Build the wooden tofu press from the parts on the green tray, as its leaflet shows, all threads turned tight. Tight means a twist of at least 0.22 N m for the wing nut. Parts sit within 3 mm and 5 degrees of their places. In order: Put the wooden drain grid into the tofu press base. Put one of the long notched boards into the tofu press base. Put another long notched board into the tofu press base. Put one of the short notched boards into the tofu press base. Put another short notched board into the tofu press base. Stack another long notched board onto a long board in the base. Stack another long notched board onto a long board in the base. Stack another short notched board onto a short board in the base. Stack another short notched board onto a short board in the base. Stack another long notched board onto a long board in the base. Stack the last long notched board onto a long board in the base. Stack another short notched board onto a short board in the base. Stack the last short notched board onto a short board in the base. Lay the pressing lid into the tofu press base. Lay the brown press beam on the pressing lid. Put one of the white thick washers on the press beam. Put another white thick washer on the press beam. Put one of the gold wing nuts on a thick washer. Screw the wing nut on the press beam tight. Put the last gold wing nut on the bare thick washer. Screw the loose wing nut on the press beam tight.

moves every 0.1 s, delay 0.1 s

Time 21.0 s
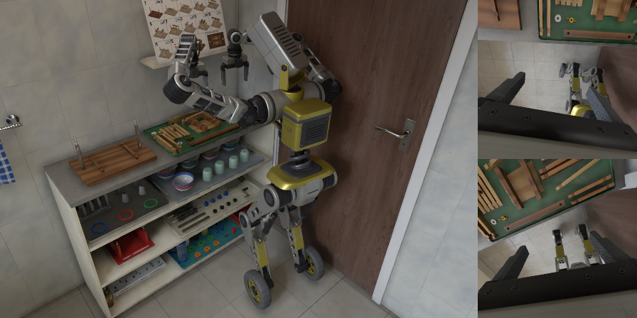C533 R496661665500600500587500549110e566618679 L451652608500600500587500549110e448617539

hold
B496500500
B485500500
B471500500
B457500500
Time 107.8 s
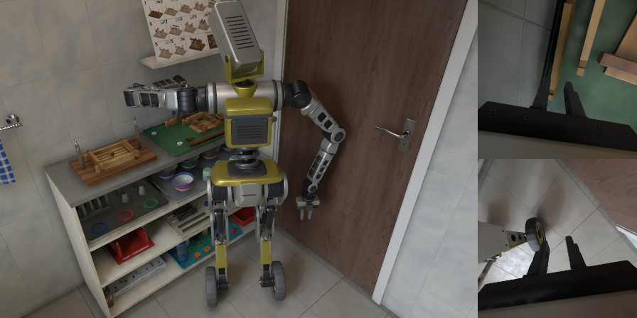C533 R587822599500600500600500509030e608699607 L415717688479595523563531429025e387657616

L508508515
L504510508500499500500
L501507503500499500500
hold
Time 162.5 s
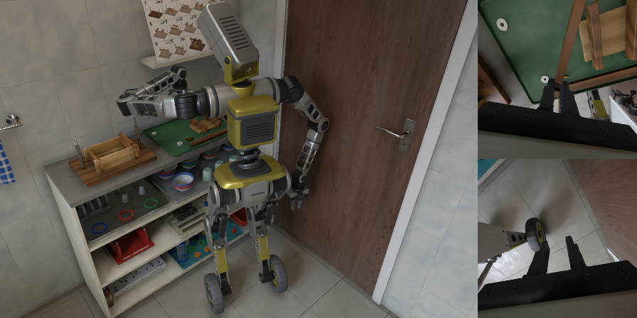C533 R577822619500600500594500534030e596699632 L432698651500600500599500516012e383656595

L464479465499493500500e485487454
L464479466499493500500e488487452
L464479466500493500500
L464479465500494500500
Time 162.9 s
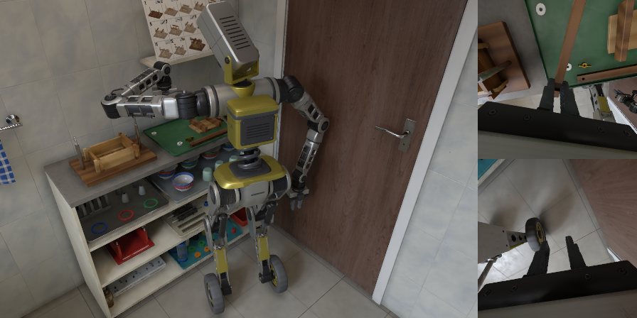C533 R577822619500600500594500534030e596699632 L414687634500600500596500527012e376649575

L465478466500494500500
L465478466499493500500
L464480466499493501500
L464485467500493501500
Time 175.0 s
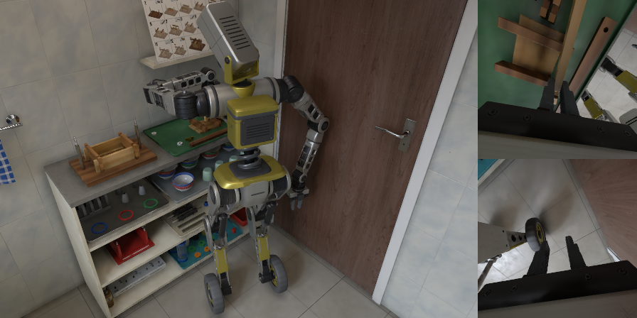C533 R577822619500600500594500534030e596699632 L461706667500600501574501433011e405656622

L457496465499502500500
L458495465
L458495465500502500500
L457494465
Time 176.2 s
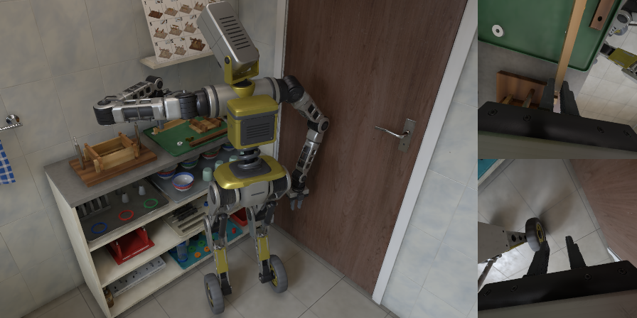C533 R577822619500600500594500534030e596699632 L406699621501600500569500427011e376647555

L459496465500502501500
L458496465e516491456
L458497464499501500500
L459499464500502500500
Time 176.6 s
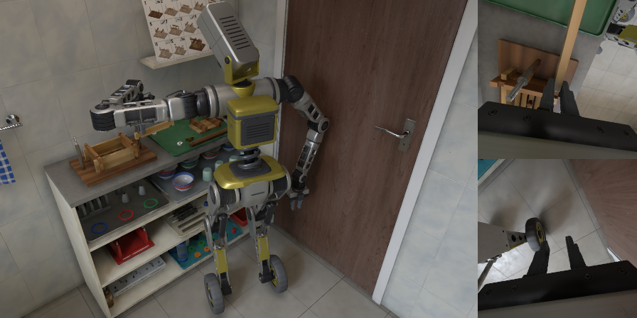C533 R577822619500600500594500534030e596699632 L388697605500600500567500426011e382642533

L459499464
L459498464500501500500
L459497464499501500500
L460496466e511498486
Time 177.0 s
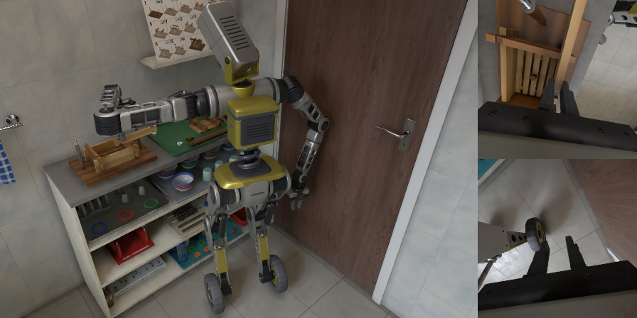C533 R577822619500600500594500534030e596699632 L371697589501600500566500425011e391638519

L466497470500501501500e508502490
L473499476
L482503484
L490506491
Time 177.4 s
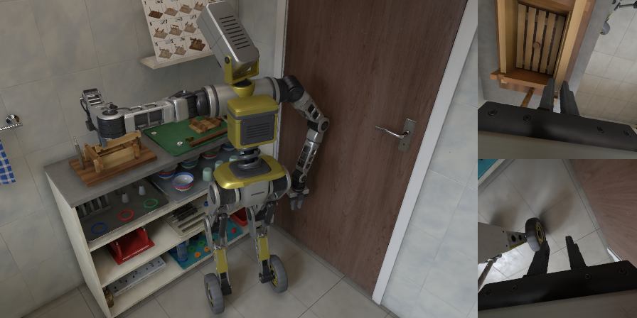C533 R577822619500600500594500534030e595699632 L356695576500600500565500424011e395638515

L496505496
L499502499500501500500
hold
L500500501500500500500
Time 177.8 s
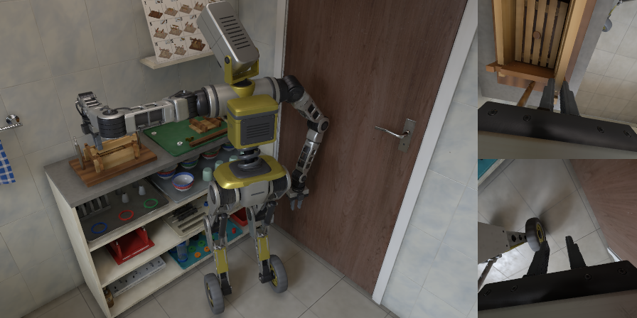C533 R577822619500600500594500534030e595699632 L353697573500600500564500423011e395638514

hold
L500503500
L500507500
L500509500
L500509500
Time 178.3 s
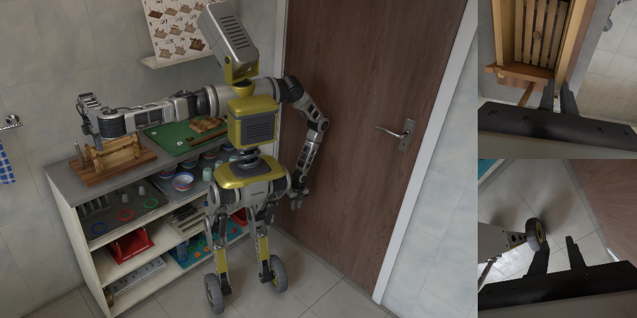C533 R577822619500600500594500534030e595699632 L353698573500600500564500423011e395638514

L501508500
L501507500
L500506500
L499505500500501500500
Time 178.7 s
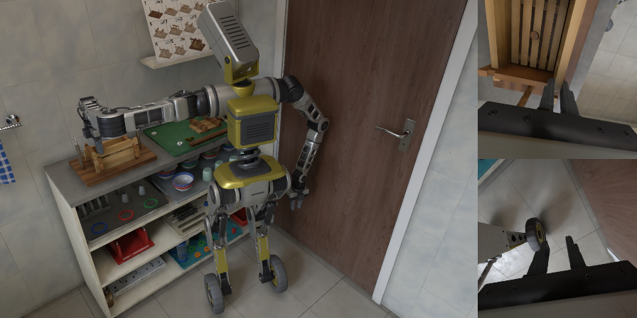C533 R577822619500600500594500534030e595699632 L353702573500600500564500423011e395638515

L499504500
hold
L500501500
hold
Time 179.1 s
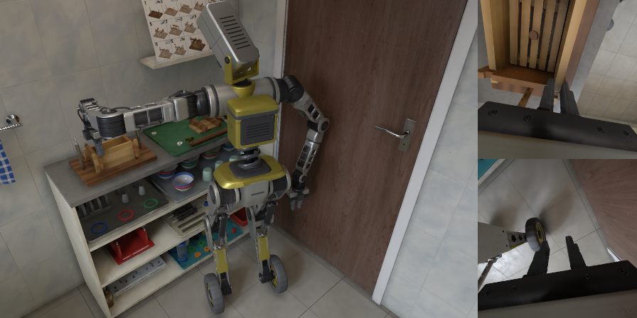C533 R577822619500600500594500534030e595699632 L353704573500600500564500423011e394638515

hold
L500500500500500500511
hold
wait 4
L500492500
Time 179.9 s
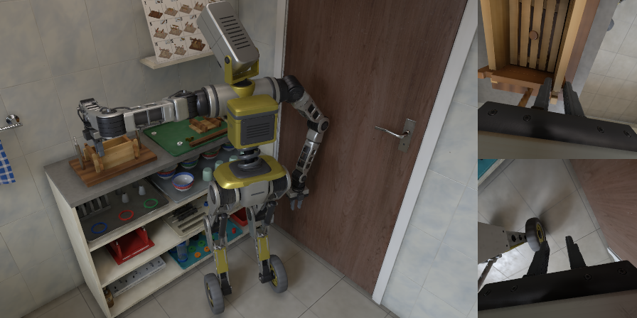C533 R577822619500600500594500534030e595699632 L353704573500600500564500423022e394638515

L500484500
L502483502
L506487504500499500500
L513492511500498500500
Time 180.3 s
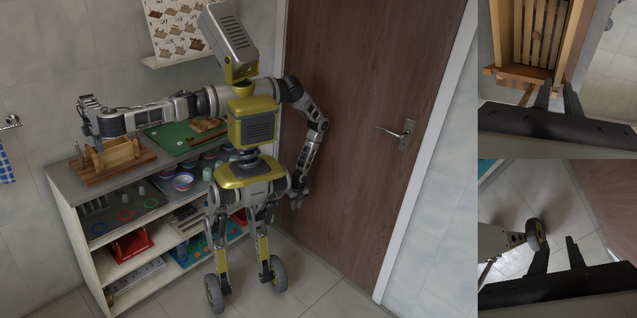C533 R577822619500600500594500534030e595699632 L353699573500600500564500423022e395637515

L521497518500498500500
L530502525500497500500e494504507
L536504530500496500500
L540503533500496499500
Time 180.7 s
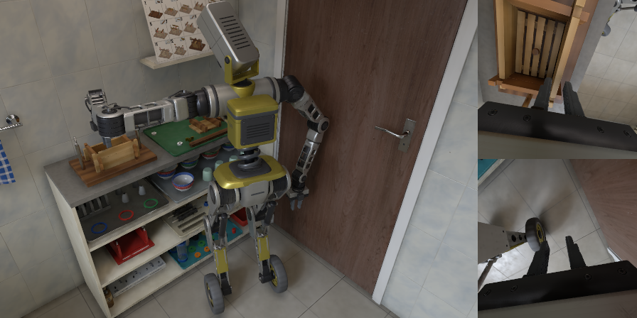C533 R577822619500600500594500534030e595699632 L362697581499600500566500425022e394638516

L542501534500496499500
L542500535500496500500
L541499535500496500500
L540500536500496499500
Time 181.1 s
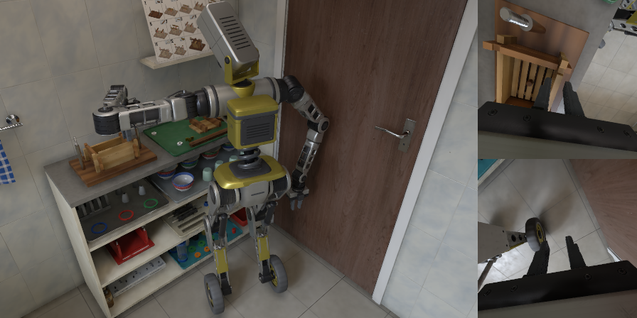C533 R577822619500600500594500534030e595699632 L380698596499600500571500429022e387639524

L539502537500496499500
L538504538500496500500
L538505539500496500500
L537506539501496499500
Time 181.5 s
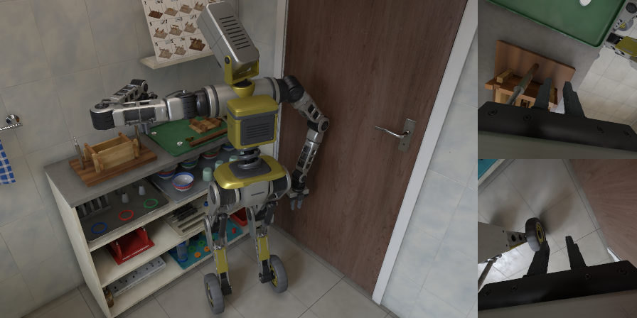C533 R577822619500600500594500534030e595699632 L397699612499600499575500433022e379644542

L536507539501495499500e495511557
L536507540500495500500
L535507541500496500500
L535508540500496500500
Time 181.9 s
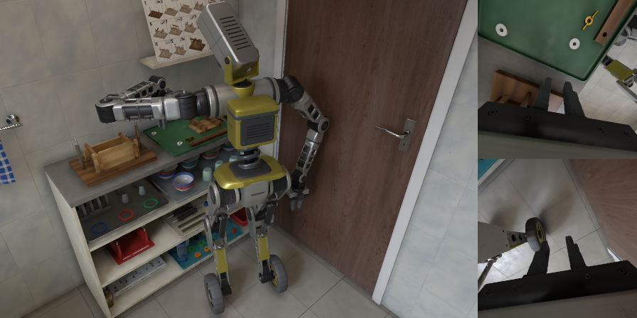C533 R577822619500600500594500534030e596699632 L412702629500600500579500439022e376650568

L535508539501496500500
L535508540501496500500
L535508540500496499500
L536507540500497499500e526503548
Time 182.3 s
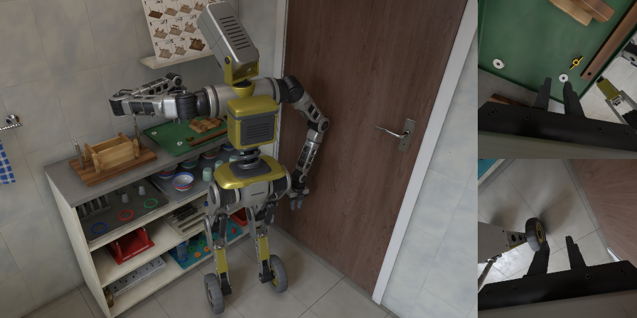C533 R577822619500600500594500534030e596699632 L428705647500600500583500444022e382655592

L536507540501497500500
L535507540501497500500
L535508540501497500500
L535508541501497500500
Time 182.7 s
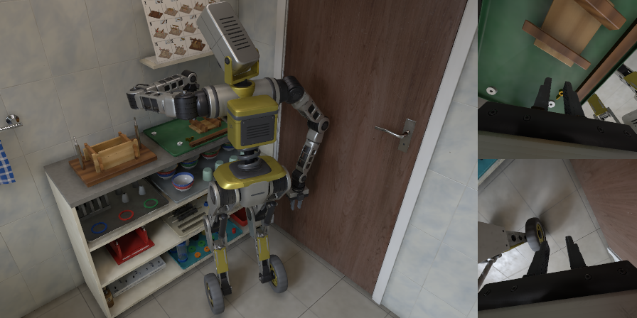C533 R577822619500600500594500534030e596699632 L443708664500600499585500448022e394657612

L534507540501497500500
L531507537501498500500
L527506532501499500500
L520504524
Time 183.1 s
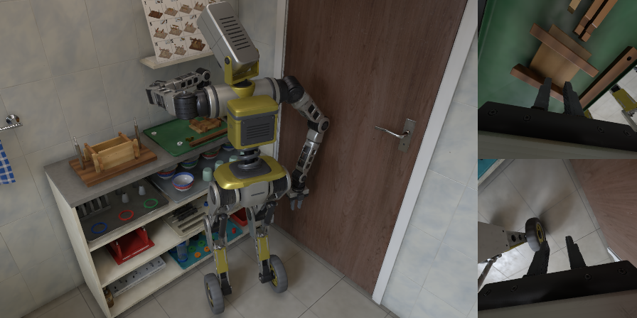C533 R577822619500600500594500534030e596699632 L458712681500600499587500452022e412658626

L512502517
L505501509
hold
hold
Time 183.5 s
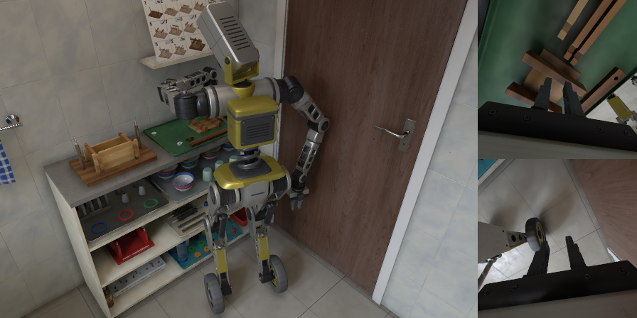C533 R577822619500600500594500534030e596699632 L464713689500600500588500452022e421658631

hold
L500500500
B500500499
B500500491
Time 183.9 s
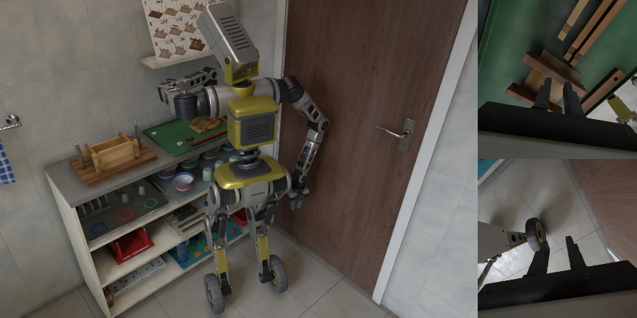C533 R577822619500600500594500534030e596699632 L464713689500600500588500452022e421658631

B500500478
L501500500 B500500462
B500500448
R500500499 L501500501 B500500438
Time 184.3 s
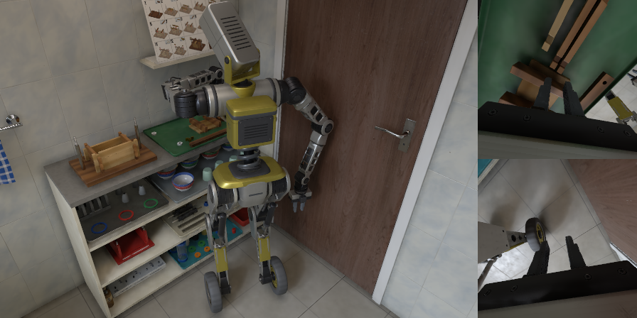C533 R581822613500600500596500527030e599699627 L474713692500600500583500445022e425658637

B500500432
L501500500 B500500430
B500500433
B500500439
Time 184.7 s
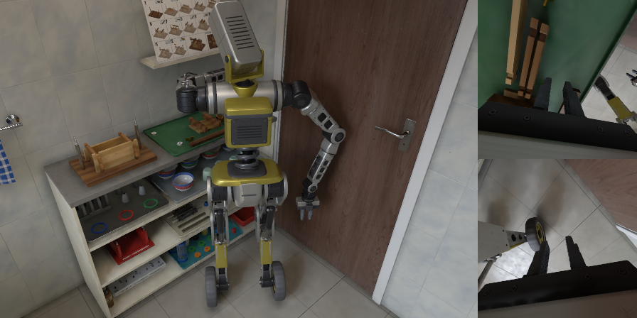C533 R588822597500600500600500506030e608699607 L500713696500600500570500429022e440658652

B500500448
L499500500 B500500461
B500500477
hold
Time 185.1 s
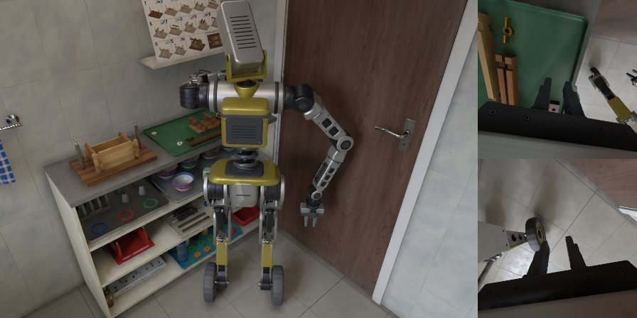C533 R590822585500600500600500492030e613699590 L517713696500600500559500420022e453658661

R500500501 L498500501
hold
hold
L501500499
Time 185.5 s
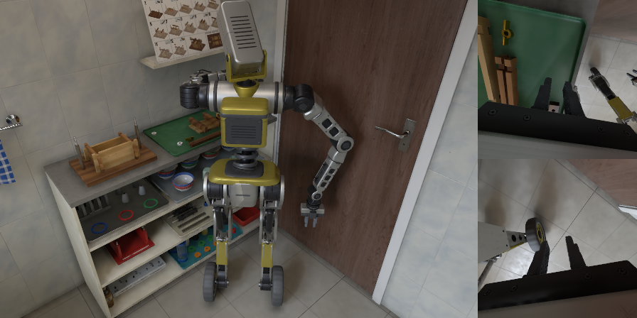C533 R590822585500600500600500492030e613699589 L517713696500600500559500419022e454658662

hold
hold
L493501505
L485503512500499500500
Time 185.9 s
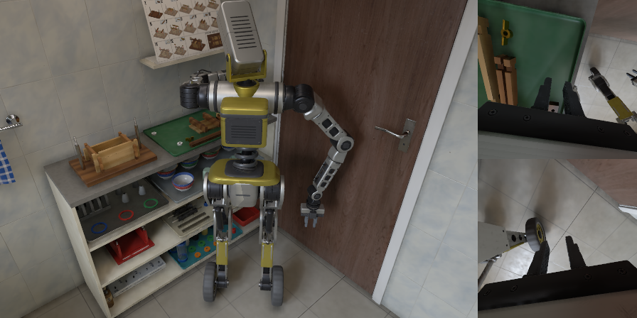C533 R590822585500600500600500492030e613699589 L517713696500600500559500419022e454658662

L475504519500498500500
L469505524500497500500
L465506526500497500500
L464506527500497500500
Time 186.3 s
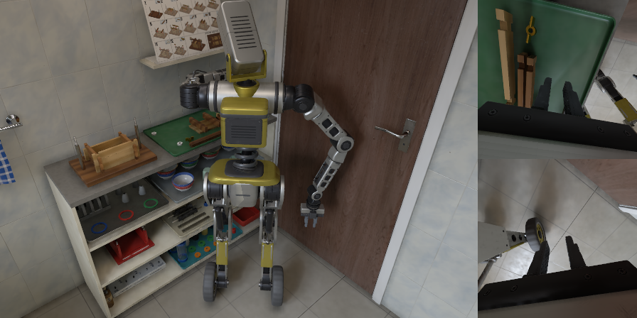C533 R590822585500600500600500492030e613699589 L506715705500600500562500421022e449659662

L466505526
L470504523500498500500
L473504520
L478504517500499500500
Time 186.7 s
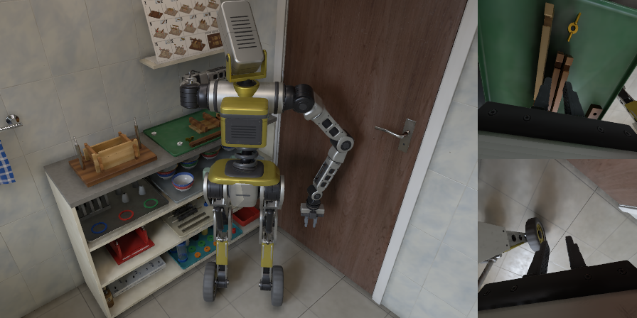C533 R590822585500600500600500492030e613699589 L493717714500600500564500423022e444659661

L485506511
L493508506
L497506503
hold
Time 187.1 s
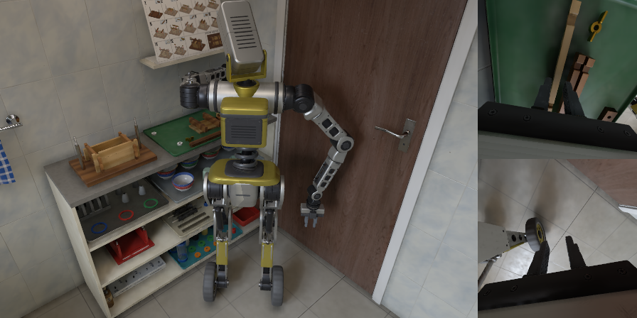C533 R590822585500600500600500492030e613699589 L486720719500600499565499424022e444660661

L500500500
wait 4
L500500499
hold
hold
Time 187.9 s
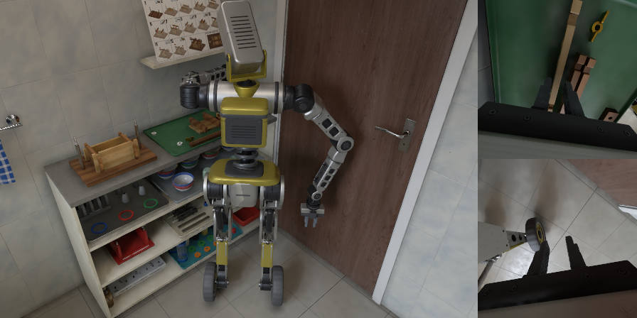C533 R590822585500600500600500492030e613699589 L486720719500600500565500424022e444660661

hold
L499504500
L498508500
L499511500
L500512500
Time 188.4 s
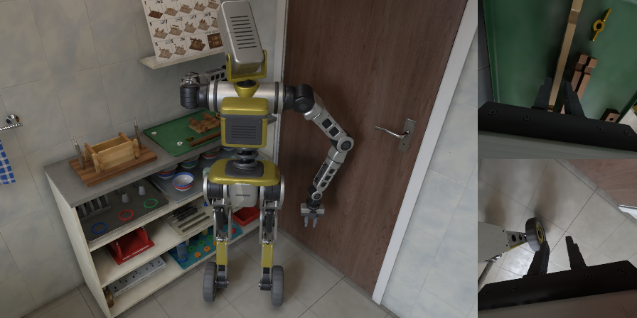C533 R590822585500600500600500492030e613699589 L486722719500600500564500424022e444661661

L501510500
L500506500
L500503500
hold
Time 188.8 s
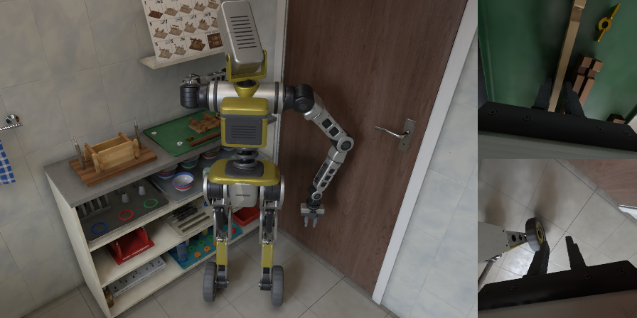C533 R590822585500600500600500492030e613699589 L486726719500600500564500424022e445663661

hold
hold
L500499500501499500478
hold
L500500500500500500500
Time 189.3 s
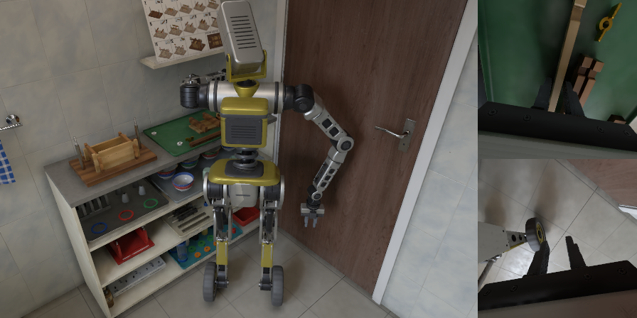C533 R590822585500600500600500492030e613699589 L486726719500600500565500424021e444663660

hold
hold
hold
L500492500e498494501
L500484500e496489502
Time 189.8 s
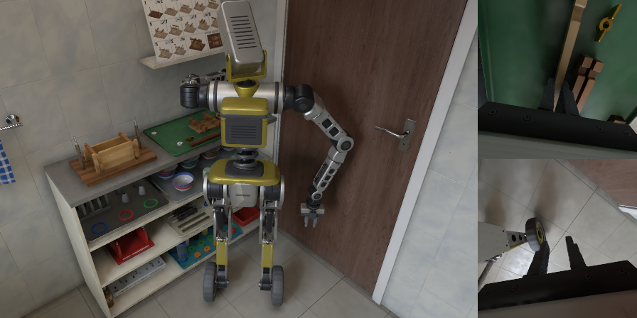C533 R590822585500600500600500492030e613699589 L486726719500600500565500424011e444663660

L500480498
L501481494
L502483486500501500500
L505485478
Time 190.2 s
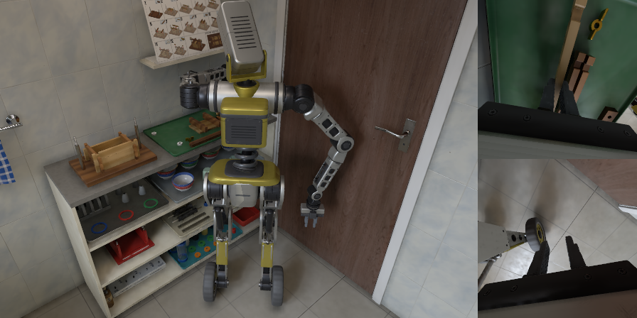C533 R590822585500600500600500492030e613699589 L486718718500600500565500424011e442659661

L507487468499501500500
L510488461499502500500
L511491456
L511492455499502500500e485499496
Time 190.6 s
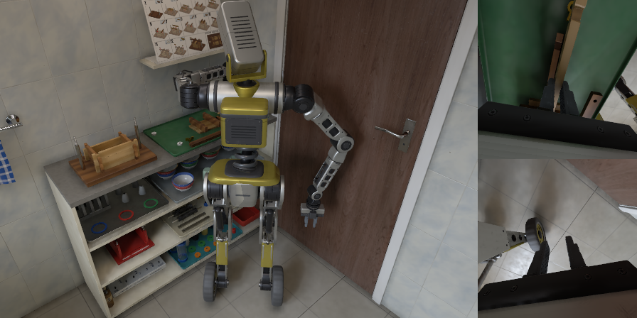C533 R590822585500600500600500492030e613699589 L489712705500600501563500422011e433658659

L510494459499502500500e489498497
L508495466499502500500
L506497474
L505498482
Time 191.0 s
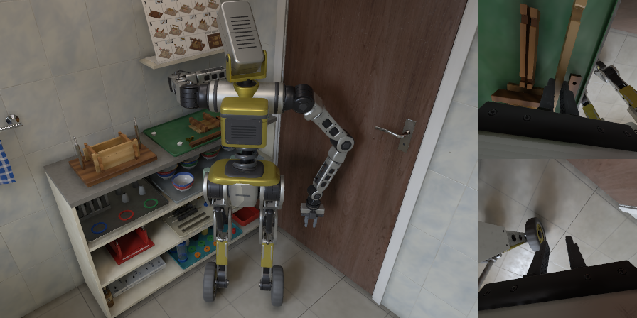C533 R590822585500600500600500492030e613699589 L493709688500600500561500421011e428658658

L502499491
hold
L500500500
hold
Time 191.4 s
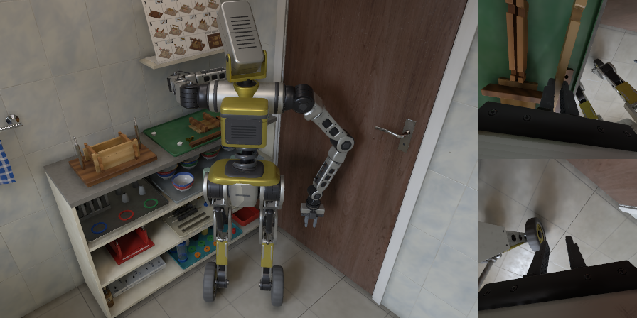C533 R590822585500600500600500492030e613699589 L495709683500600500561500421011e427658658

B500500501
B500500509
B500500525
L499500500 B500500542
R500500501 B500500555
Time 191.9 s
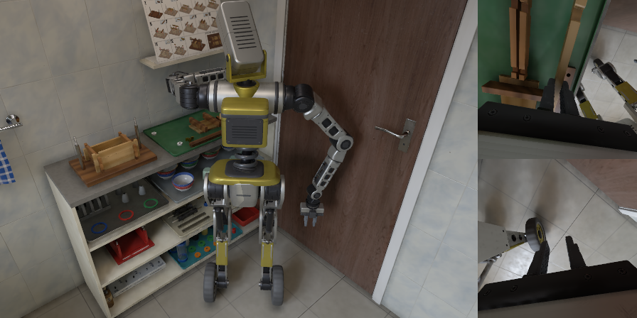C533 R590822588500600500600500495030e613699593 L491709683500600500563500423011e425658655

L499500500 B500500563
L499500500 B500500566
B500500563
B500500554
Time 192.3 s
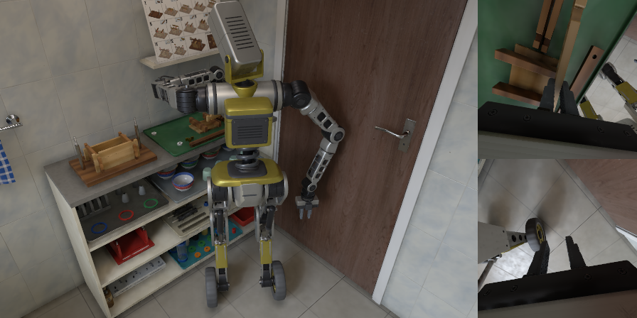C533 R586822601500600500599500511030e607699611 L474709679500600500575500433011e411658639

B500500542
L501500500 B500500526
hold
R501500499 L502500501
